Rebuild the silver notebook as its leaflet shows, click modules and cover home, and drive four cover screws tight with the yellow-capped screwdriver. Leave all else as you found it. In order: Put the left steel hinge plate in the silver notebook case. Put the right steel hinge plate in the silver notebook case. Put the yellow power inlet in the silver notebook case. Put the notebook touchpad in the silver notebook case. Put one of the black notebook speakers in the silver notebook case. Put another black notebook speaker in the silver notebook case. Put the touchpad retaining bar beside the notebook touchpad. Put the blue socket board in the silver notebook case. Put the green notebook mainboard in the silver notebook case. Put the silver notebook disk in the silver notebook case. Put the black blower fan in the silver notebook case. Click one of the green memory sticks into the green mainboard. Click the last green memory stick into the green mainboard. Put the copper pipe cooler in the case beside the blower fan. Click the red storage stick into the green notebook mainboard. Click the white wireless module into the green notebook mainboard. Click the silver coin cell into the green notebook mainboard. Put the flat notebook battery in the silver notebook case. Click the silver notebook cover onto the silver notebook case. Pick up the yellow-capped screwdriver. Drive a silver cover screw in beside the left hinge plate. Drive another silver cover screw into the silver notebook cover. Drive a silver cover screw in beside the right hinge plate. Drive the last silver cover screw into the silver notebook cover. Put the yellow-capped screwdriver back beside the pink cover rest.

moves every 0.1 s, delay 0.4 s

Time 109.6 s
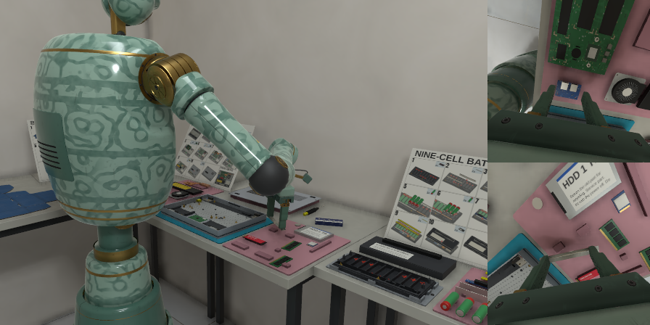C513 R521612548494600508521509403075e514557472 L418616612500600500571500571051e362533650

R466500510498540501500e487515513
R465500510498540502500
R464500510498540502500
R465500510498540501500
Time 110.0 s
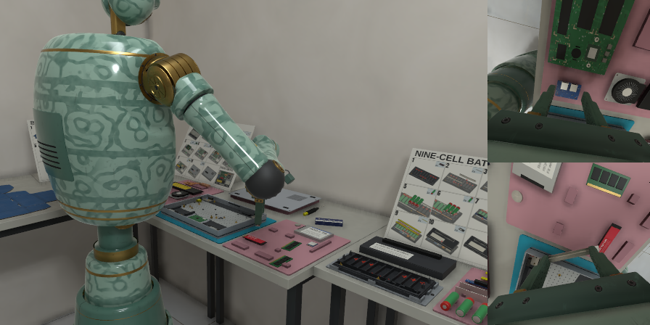C513 R506612553496600507465506407075e510562476 L418616612500600500571500571051e362533650

R465500509498541501500e481516517
R465500509498541501500e478516518
R465500510498540501500e477515519
R465500510498540501500
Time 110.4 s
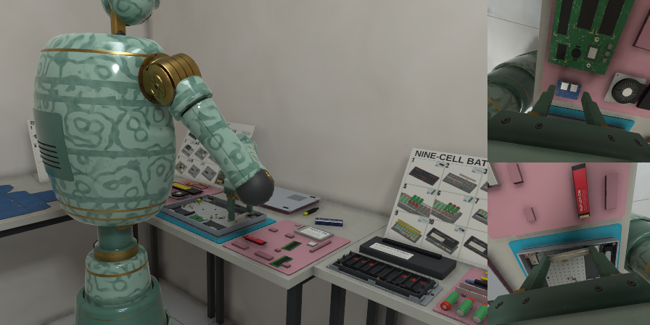C513 R493612556498600506424502435075e504568483 L418616612500600500571500571051e362533650

R464500509499540501500
R465499509499540501500
R465499509499540502500e480508519
R467500509498540502500e492502521
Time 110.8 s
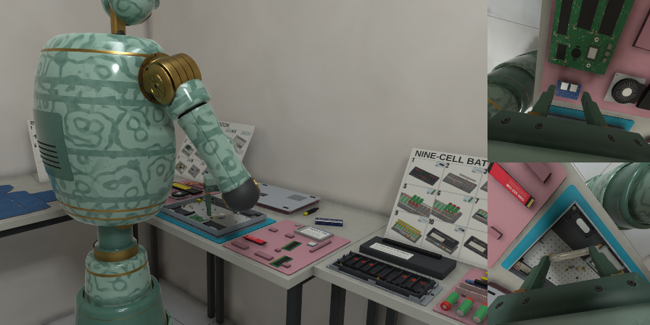C513 R477612561499600503400499496075e495575491 L418616612500600500571500571051e362533650

R471501508498537502500e499499521
R479506506499525501500e496500512
R487510503500513501500
R493507501
